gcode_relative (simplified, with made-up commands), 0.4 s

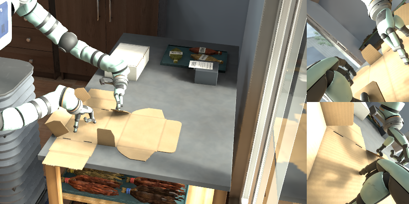R 435 -14 11, 1 0 -100, 56 83 0, 58, tips 12 -9 104, 11 86 105, 5 37 61. L 549 68 49, 16 -47 -87, -27 82 -50, 27, tips 14 -12 90, 13 -67 92, 5 -36 63. Base. Camera 942 -1353 982, -15 84 -51, 98 20 4

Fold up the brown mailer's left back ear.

T1 G91 G1 X0.0 Y0.0 Z0.0 A0.0 B0.0 C0.0 S54.3
T2 G91 G1 X0.1 Y-12.2 Z2.3 A0.5 B0.4 C0.4 S26.7
